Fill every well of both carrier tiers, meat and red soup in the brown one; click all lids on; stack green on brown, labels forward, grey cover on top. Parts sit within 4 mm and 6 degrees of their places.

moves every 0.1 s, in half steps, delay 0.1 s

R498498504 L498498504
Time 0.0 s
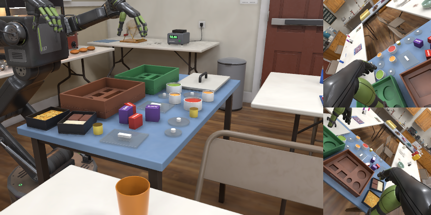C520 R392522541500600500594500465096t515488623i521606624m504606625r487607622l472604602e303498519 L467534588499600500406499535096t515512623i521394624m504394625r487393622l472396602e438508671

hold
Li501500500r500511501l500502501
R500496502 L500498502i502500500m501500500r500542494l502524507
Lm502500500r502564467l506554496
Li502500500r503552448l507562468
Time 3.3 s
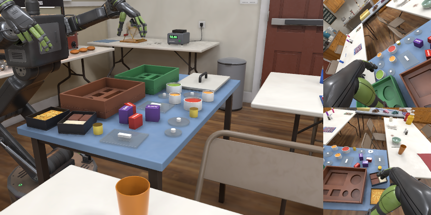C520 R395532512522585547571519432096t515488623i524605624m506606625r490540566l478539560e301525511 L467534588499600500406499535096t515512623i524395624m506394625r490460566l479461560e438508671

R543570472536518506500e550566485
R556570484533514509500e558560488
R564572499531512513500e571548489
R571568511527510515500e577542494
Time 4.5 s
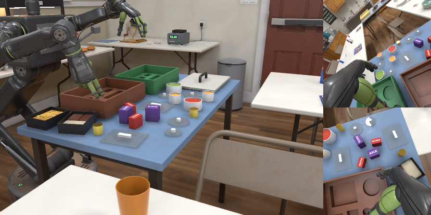C520 R439569521508566575537568436096t515488623i524605624m506606625r490540566l478539560e351543511 L467534588499600500406499535096t515512623i524395624m506394625r490460566l479461560e438508671

R552496523474506517500e573452530
R545490511470508517500e569452535 Le500502498
R540482500466512515500e563448537
R535478488463514512500e552452538
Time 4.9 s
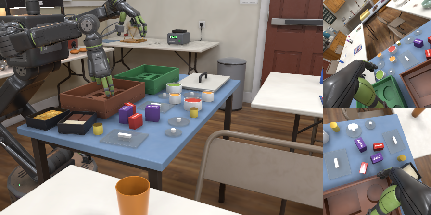C520 R450569524501580561524559423096t515488623i524605624m506606625r490540566l478539560e367532517 L467534588499600500406499535096t515512623i524395624m506394625r490460566l479461560e438508671

R531474477459516510500e548458539
R523470468457518510500e544462541
R518466464457518508500e538466540
R516462463459516504500
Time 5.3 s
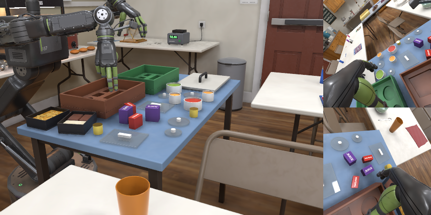C520 R457565517499594534509534406096t515488623i524605624m506606625r490540566l478539560e377523525 L467534588499600500406499535096t515512623i524395624m506394625r490460566l479461560e438508671

R511464469464514502500
R506468477472512501500
R504476484480508500500
R501484492488504499500
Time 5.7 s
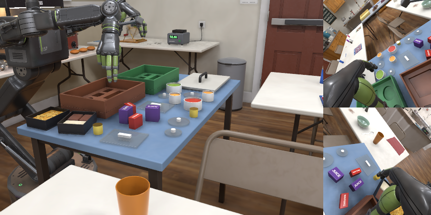C520 R459558509500599511499511401096t515488623i524605624m506606625r490540566l478539560e383517532 L467534588499600500406499535096t515512623i524395624m506394625r490460566l479461560e438508670

hold
hold
R498498502
hold
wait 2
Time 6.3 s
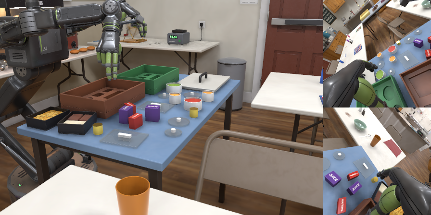C520 R460557508500600508498508400096t515488623i524605624m506606625r490540566l478539560e383517532 L467534588499600500406499535096t515512623i524395624m506394625r490460566l479461560e438508670

R497496506
hold
hold
R498496504
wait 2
R501490512t500509501i500488501m500491500 L506492523500504500500t500495501i500508501m500505500
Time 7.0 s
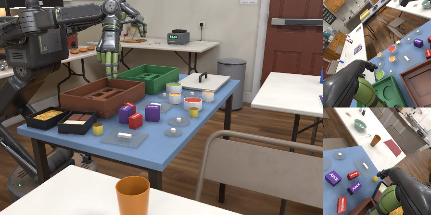C520 R460557508500600508498508400096t515488623i524605624m506606625r490540566l478539560e383516532 L467534588499600500406499535096t515512623i524395624m506394625r490460566l479461560e438508670

R504486522t500512501i500485501m500488500 L517488548500508500500
R510486537t500513501i500487500m500488500 L530494579498514500500i500507501m500505500
R517494550t500512500i500489500m500488500 L538508602498518500500t500495500i500502500m500505500
R524502561t500506500i500495500m500489500 L545522613500520500500t500495501i500502500m500502500
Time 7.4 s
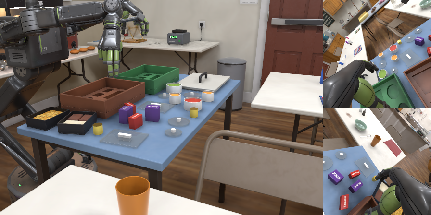C520 R461555512500600508498508400079t515499624i524591625m506595625r490540566l478539560e385515534 L471533597499600500408499540092t515507624i524403625m506399625r490460566l479461560e440509680

R523512567t500505500i500495500m500495500 L545536611500520500500t500484502i499507501m500507500r500500498l500499498
R523524567498500500500t500501500i500499500m501500500 L540554603500518500500t500499500i500499500m500502500r500500499l501500500
R522534563t500511500i500495500m500497500r500500499l501500499 L537568594500518500500r500499500
R519544554t500503500i500499500m500497500r500500499l501500500 L532584580500516500500r500500501l500500501
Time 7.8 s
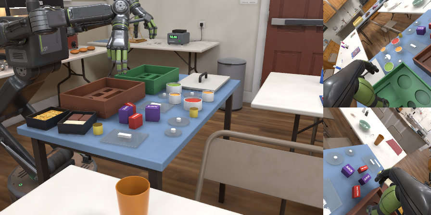C520 R466557524500600507498507400064t515506624i524585625m506586625r490540566l478539560e390517541 L480539618500600500414500552077t515498625i523407626m506404625r490460565l478461559e442519704

R514550542t500511500i500494500m500493499l500500499 L525596565500512500500
R507550527t500498500i500502500m500499500r500500501l500500501 L517604546500508500500
R503546514m500501500 L511600529500504498500
R499534506t500495500 L505580515
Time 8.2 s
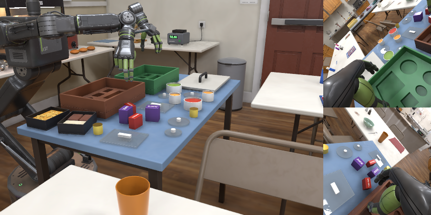C520 R470569535500600506497506400051t515515625i524581625m506582625r490540566l479539559e394522545 L487562636500600499421500561085t515503624i524403626m506403625r490460566l478461559e438531719

R498522502 L500554504500502500500
R496510500 L498526500
R496502498l500500499
hold
